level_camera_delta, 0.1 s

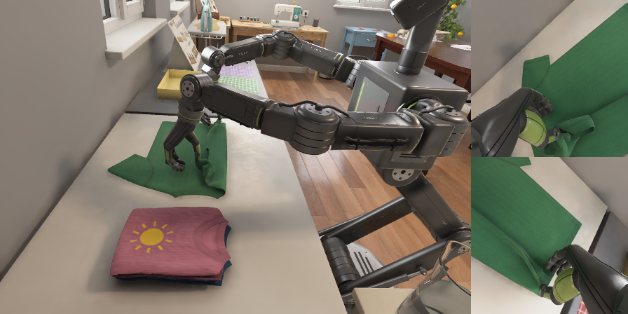R -49 459 1015, 51 86 2, -86 51 -3, 31, tips 15 24 124, 21 70 125, 4 70 125, -13 70 122, -27 73 109. L -99 454 710, 38 92 1, 92 -38 3, 32, tips 15 -24 124, 21 -70 125, 4 -70 126, -12 -70 122, -28 -73 109. Base. Camera 495, 4 52 85, 100 -7 0

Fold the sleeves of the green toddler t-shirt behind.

R503492501500500512501t500500500i500501500m500500500r500500499l499499500 L510490499501500513500t500500500i500501500m500500500r500500500l500500500 B500500500
